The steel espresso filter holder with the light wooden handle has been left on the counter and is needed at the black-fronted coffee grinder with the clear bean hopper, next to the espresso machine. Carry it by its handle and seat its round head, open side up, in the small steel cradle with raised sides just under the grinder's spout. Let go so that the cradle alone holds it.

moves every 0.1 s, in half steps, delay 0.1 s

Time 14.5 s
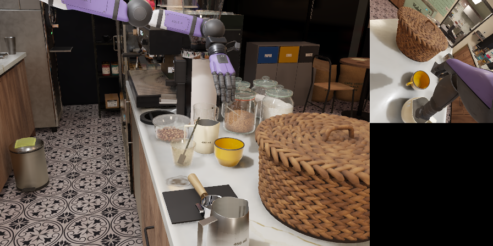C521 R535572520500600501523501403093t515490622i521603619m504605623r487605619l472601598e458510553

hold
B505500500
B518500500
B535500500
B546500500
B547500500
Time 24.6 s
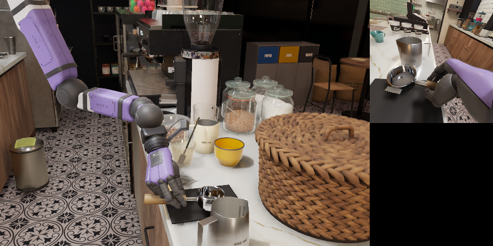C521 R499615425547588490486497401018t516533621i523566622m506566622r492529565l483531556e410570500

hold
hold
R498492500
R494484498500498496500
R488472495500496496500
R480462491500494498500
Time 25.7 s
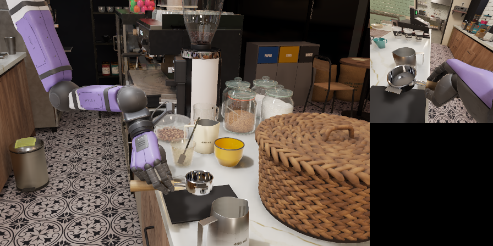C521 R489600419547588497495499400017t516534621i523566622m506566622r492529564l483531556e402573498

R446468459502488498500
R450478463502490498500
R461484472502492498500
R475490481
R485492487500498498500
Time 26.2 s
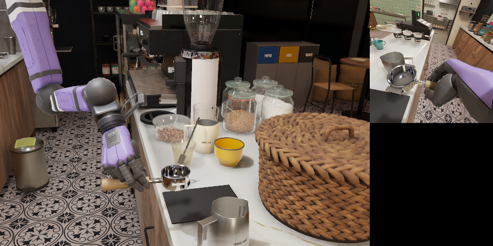C521 R477595410547588502504500400017t515534621i523566622m506566622r492529564l483531556e395574495

hold
hold
hold
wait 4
R502496500
hold
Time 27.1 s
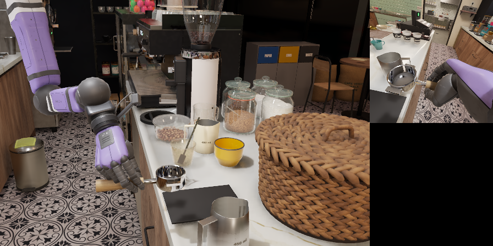C521 R475594409547588502505500400017t515534621i523566622m506566622r492529564l483531556e394574495

hold
hold
B498500500
B494500500
R500496500 B488500500
B481500500
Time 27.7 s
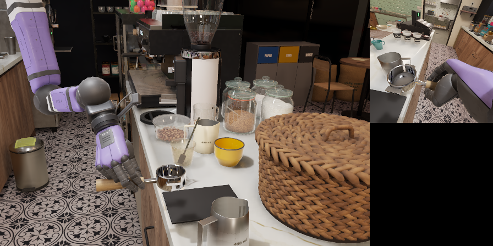C521 R474594410547588502505500400017t515534621i523566622m506566622r492529564l483531556e394574497

B475500500
B469500500
B463500500
B457500500
B452500500
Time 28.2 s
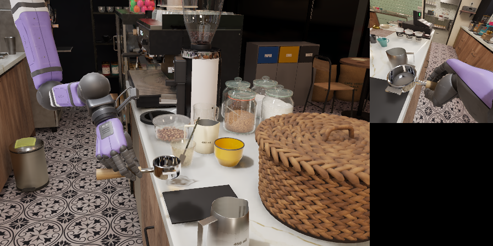C521 R471594425547588502505500400017t515534621i523566622m506566622r492529564l483531556e390574514

B448500500
B444500499
B439500499
B435500500
B432500500
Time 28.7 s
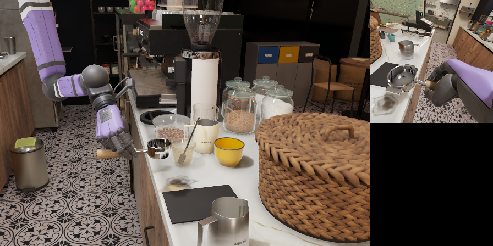C521 R464594451547588502505500400017t515534621i523566622m506566622r492529564l483531556e384574537

B430499500
B428499500
B427500500
B426500499
B425500499
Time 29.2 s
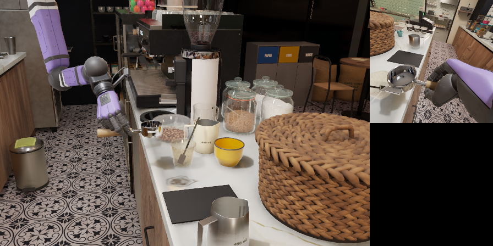C521 R455594487547588502505500400017t515534621i523566622m506566622r492529564l483531556e375574574

B425500500
B426500500
B427499500
R502496500 B429499500
B431500500
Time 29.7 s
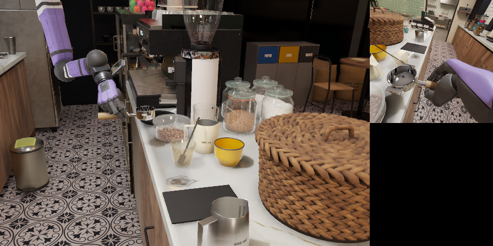C521 R446594526547588502505500400017t515534621i523566622m506566622r492529564l483531556e366574612

B435500499
B438500499
Rm500486495 B442500500
B446499500
B451499500
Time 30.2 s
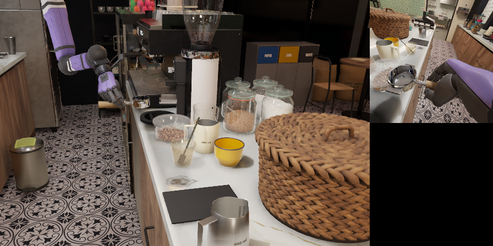C521 R438594559547588502505500400017t515533621i523566622m506566622r492529564l483531556e358574646

B456500500
B461500500
B467500500
B473500500
B479500500
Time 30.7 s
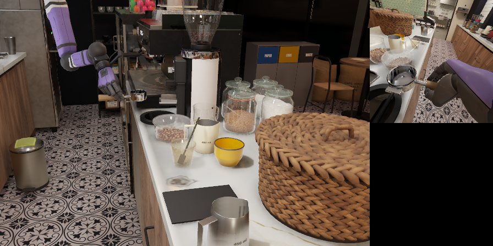C521 R432594581547588502504500400017t515533621i523566622m506566622r492529564l483531556e352574668

B486500500
B492500500
hold
hold
hold
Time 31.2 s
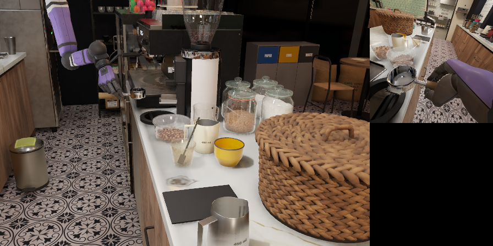C521 R431594588547588502504500400017t515533621i523566622m506566622r492529564l483531556e351574674

R506496502
R514496505
R526496507
R538494510
R555494513500500500500
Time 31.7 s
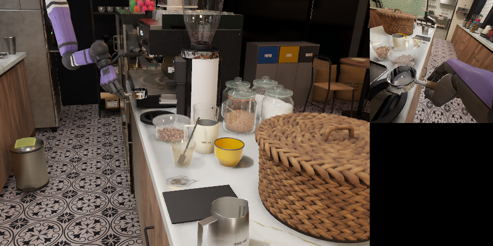C521 R434594589547588502504500400017t515534621i523566622m506566622r492529564l483531556e354573673

R567494513
R573494512
R572496510502500500500
R574500510
R572502508
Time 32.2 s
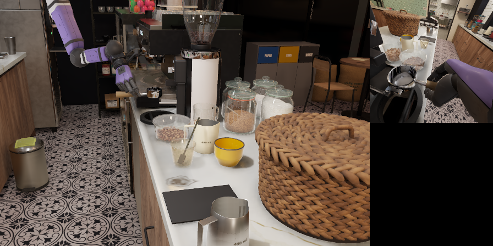C521 R450594592546589503505501400017t515534621i523566622m506566622r492529564l483531556e365569671

R556510507
R540514504
R520516501
R508512500t504529485i500487497
R500506500
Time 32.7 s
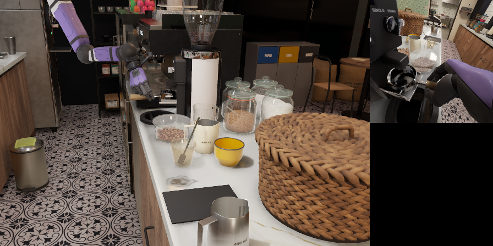C521 R464597593546589503504501400017t515534621i523566622m506566622r492529564l483531556e373565669

hold
hold
hold
R500500500500500500500t501515494i499493498m499493497r500500499
R500498500t499500500i499500500m500499500r500500501l501500500
R500494500t500499500i500502500m500501500r499500500l500500499
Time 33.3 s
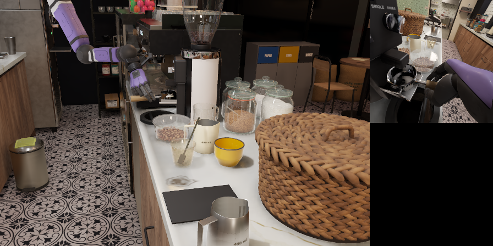C521 R464598593546589503504501400017t516534620i524566623m506566623r492529564l483531556e373565669

R500492500t500497500i500503500m500503500r500500499l499500500
R500490500t500497499i501504500m500504500r500500499l500500501
R500486500t500490500i500508500m500508500r500500503l500499504
R500484500t500481501i500516501m500515500r500501506l500500504
R500482500t500482501i500515500l499501507
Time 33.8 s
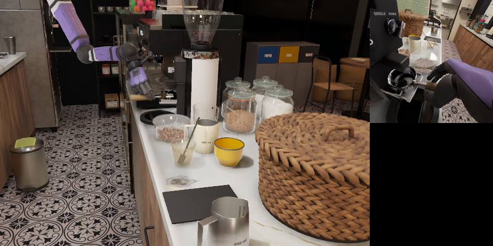C521 R464595593546589503505501400028t516529620i524572623m506572623r492528565l483531556e373565669

R494476500t499487501i500509500l500500508
R482472497r499502508l500501509
R466466496l500501507
R454460496500500502500l500502506
R446460497r500501502l500501502
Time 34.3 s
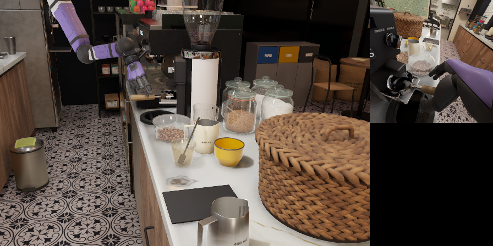C521 R460589593546589503505501400059t515510622i524585623m506585623r492531576l482531567e373565669

R442466497l500501502
R448478495
R464484496
R482492499
hold
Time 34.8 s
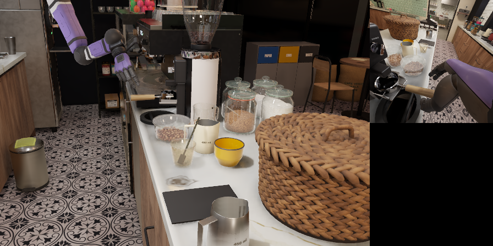C521 R447581592546589503505501400060t515510622i524585623m506585623r491532578l482533570e369567669

hold
hold
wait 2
R498502500
hold
hold
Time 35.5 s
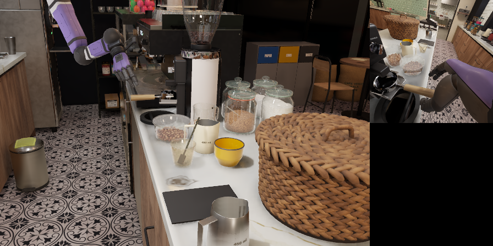C521 R446581592546589503505501400060t515510622i524585623m506585623r491532578l482533570e369567669

hold
hold
hold
hold
hold
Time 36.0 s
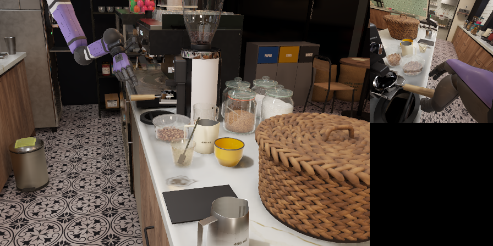C521 R446581592546589503505501400060t515510622i524585623m506585623r491532578l482533570e369567669

hold
hold
hold
hold
hold
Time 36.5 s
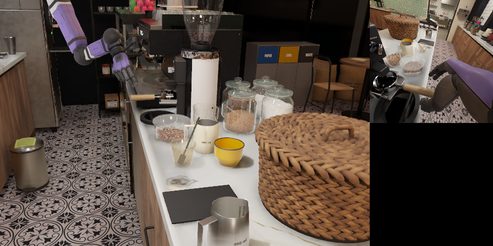C521 R446581592546589503505501400060t515510622i524585623m506585623r491532578l482533570e369567669

done
